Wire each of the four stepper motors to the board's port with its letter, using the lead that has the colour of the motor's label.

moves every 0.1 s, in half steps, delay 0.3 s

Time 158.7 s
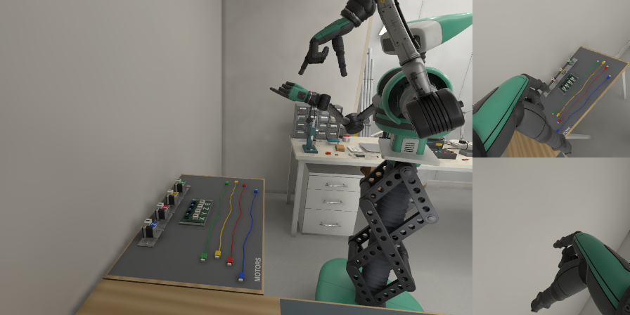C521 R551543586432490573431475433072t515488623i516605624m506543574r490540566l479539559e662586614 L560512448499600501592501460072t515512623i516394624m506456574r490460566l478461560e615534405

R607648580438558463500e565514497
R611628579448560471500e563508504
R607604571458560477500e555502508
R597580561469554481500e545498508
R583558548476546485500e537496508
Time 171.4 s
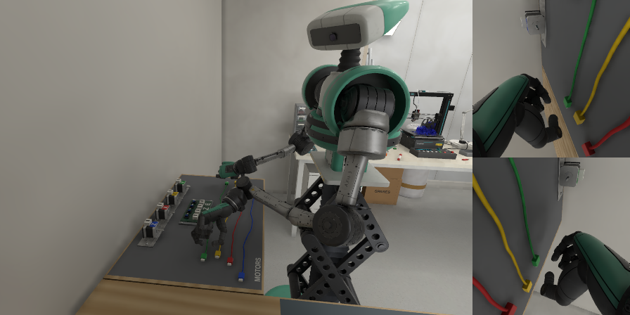C521 R490638542506560579400500508011t517529606i518565607m506544574r490541567l479539560e577597554 L479638413494560420600500492011t517472607i517434608m506457574r490460566l478461560e563598386

R495512505 L492510494500502500500
R490522511 L485522489
R490530511 L485532489500502500500
R495534505t500502500i500498500 L490536492t500497500i500503500e493498497
R499530502t500505500i500495500 L497532497500502502500t501495500i501505500
R500520500 L500522498
Ri500495500 L500510500t500497500i500505500
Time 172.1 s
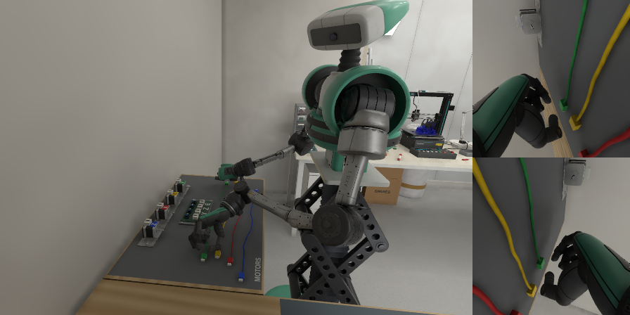C521 R488642543507560580400500508011t517529606i518565607m506544574r490541567l479539560e576597554 L477642411493560420600500491011t517472607i517434608m506457574r490460566l478461560e562598386

R500502500t500501500i500498500 Li500505500
Rt501499499i501498499m500500499r500500499l500500499 Lt502501500i500501500
Rt501501498i501496497m500500497r500500497l500500498 Lt502500498i500502498m500500499
Rt501504498i501495497l500500497 Lt503497497i501504497m500500497r500500497l501500497
Rm500500497r500500497l501500497 Lt503495497i501505497
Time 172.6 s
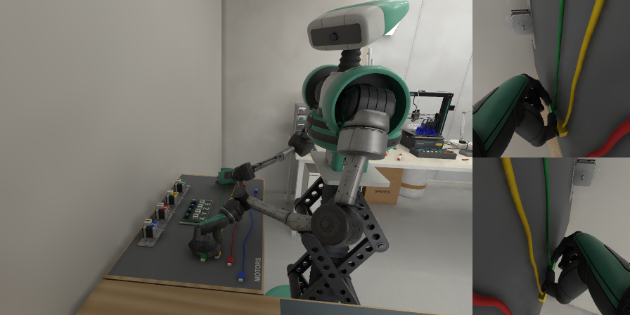C521 R488646543506560579400500508005t517533606i518561608m506544574r490541567l479539560e576598553 L476646410492560421600501490005t516468607i518440608m506457574r490460566l478461560e561598386

Rt501505499i501494499m500500497r500500497 Lm500500497r500500497
Rt501504499i501495499m500500497r500500497l501501497 Lt502495498i501506498m500500497r500500497l501499497
R500498500m500500497r500500497 L500500502t502494498i501508497m500500497
R500484498498500500500t500507497i501493497m500500497r500500497l500500498 L501484504502500500500t503492497i502509496m500500497r500500497
R497464495494500501500t500506497m500500497r500500497l500500498 L500464508506500499500i502509495m500500497r500500497l500500498
